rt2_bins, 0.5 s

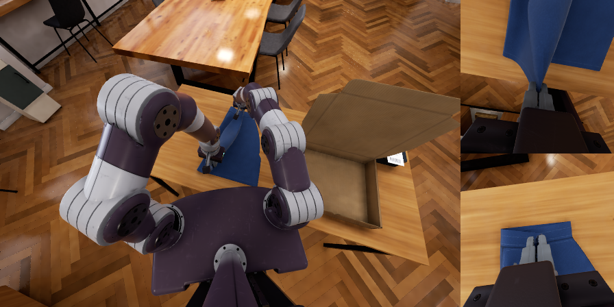R 684 -186 87, 46 -18 -87, -37 -93 0, 7. L 301 20 187, -1 1 -100, -43 -90 0, 7. Base. Camera 6 -10 840, 45 -6 -89, -14 -99 0

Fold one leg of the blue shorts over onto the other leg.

0 131 126 125 128 128 128 236 124 105 127 128 128 128 234 128 128 128
